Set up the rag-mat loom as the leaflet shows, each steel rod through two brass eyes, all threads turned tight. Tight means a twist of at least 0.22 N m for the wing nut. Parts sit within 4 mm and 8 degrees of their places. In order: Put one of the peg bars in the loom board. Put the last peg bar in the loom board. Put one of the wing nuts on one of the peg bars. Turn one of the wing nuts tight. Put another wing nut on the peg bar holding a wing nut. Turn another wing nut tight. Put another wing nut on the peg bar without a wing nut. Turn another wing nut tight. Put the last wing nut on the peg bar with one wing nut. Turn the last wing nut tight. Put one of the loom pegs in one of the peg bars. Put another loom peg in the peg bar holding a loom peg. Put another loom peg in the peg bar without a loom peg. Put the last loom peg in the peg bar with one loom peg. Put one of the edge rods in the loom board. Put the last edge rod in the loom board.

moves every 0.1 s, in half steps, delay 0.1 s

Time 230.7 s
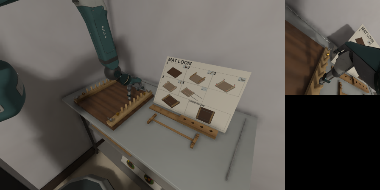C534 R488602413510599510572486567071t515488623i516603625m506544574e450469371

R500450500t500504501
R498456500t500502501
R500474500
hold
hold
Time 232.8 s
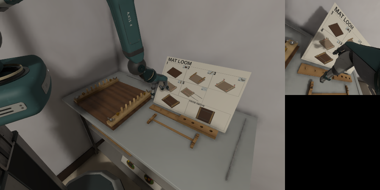C534 R521592397512599508585486551064t515492624i515598626m506544574e471460362

hold
hold
R497498503t500501500i500503499
R485500519505496495500t500511500i500492500
R472500538511494490500t500511499i500492499
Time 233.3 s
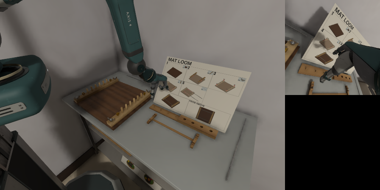C534 R521592397512599508585486551063t515493624i515598626m506544574e471460363

R454500561518490484500t500510496
R441502578524486479500t500508491i500493490
R438504590526484478500t501512483i501488482
R443502595530482479500i501489484
R450502599530482479500t501512490i501491490
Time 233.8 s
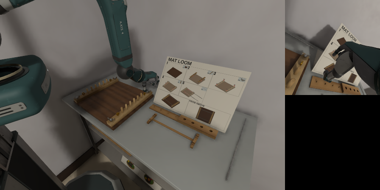C534 R509592416525593528575463555034t516513613i516579613m506544574e466468376

R456504602532482481500t500511497i501490498
R464504604529484484500t501511499i501488500
R467502605521484491500t500501500i500499500
R473500609505484505500t500501499i500499499m500500498
R478498612487486519500t500503500i500497500m500499500
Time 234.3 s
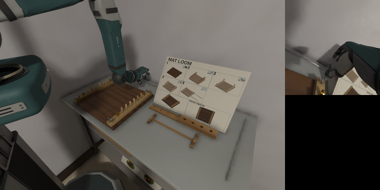C534 R500592440531581550561443554015t517525607i517567608m507544574e461479387

R483494615477488527500t500497499i501496499
R486494614474490529500t500500499i501493498m500500499
R490494615472492528500t500501500i500499500m500500501
R492496614470494528500t500504500i500499500m500501500
R494496614468494527500i500501501m500500501
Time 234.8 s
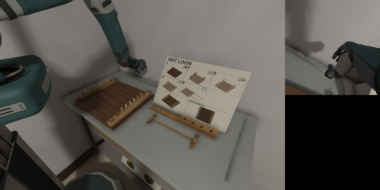C534 R495593469508593536565467569013t517525606i518563606m507543573e452477392

R495496610469496525500t500501500i500499500
R497496588474498520500t501503499i501496499m500500498
R498498559480498514500t501501500i500499500m499500500
R499498529t501501501i500502501m500500501
R500498510498500501500t500500501i499503501
